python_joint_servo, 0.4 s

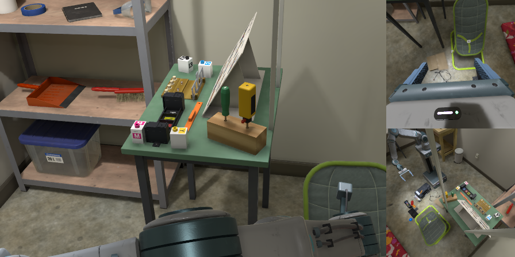R joints 100 60 47 89 0 32 -77, 399 -534 157, 64 4 -76, 5 -100 0, 110. Torso joints 591. Base. Camera -252 -412 856, 82 18 -54, 17 -98 -6
arm.servo_j([1.739, 1.044, 0.822, 1.545, -0.006, 0.557, -1.350])
arm.gripper.move(0.110)
torso.move(0.591)
base.move(0.000, 0.000, 0.000)

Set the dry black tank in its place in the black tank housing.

arm.servo_j([1.735, 1.043, 0.822, 1.549, -0.006, 0.553, -1.347])
base.move(0.000, 0.000, 0.153)
